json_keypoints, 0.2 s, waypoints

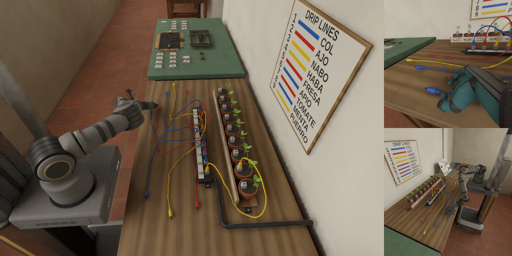R 262 577 841, 2 74 -67, 99 -8 -6, 12, tips 14 22 91, 14 57 92, 5 37 62. Base. Camera 439 -409 1613, 4 71 -70, 100 -6 0
{"arm": {"points": [259.4, 487.5, 921.4, 245.6, 578.0, 842.2, 277.7, 575.3, 840.1], "thumb": [14.3, 22.1, 90.7], "index": [14.2, 57.3, 91.7], "middle": [5.3, 36.6, 62.3]}, "base": [0.0, 0.0, 0.000]}

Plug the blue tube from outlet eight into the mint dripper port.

{"arm": {"points": [263.0, 521.7, 903.4, 249.1, 612.3, 824.2, 281.5, 609.6, 822.1], "thumb": [14.4, 22.1, 90.7], "index": [14.2, 57.0, 91.7], "middle": [5.3, 36.2, 62.2]}, "base": [0.2, -0.5, 0.000]}
